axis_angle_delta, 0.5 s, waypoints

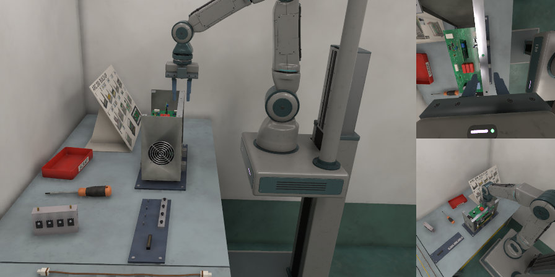R 409 -38 268, 0 0 -100, -100 0 0, 36. Base. Camera 388 1250 639, -6 -92 -38, -100 4 6

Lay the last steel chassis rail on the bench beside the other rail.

position: 0.1 0.1 -1.6
base: 0.0 0.0 0.0
